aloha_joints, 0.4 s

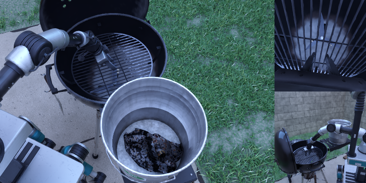R joints -83 77 6 60 -42 30 71, 144 703 650, 28 29 -92, -72 70 0, 44. Torso joints 153. Camera 625 -29 1858, -21 46 -87, 91 42 1
[-1.444, 1.346, 0.099, 1.040, -0.727, 0.529, 1.243, 0.35, 0.153]

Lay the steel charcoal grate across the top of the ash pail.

[-1.401, 1.074, 0.156, 1.218, -0.701, 0.624, 1.186, 0.27, 0.153]
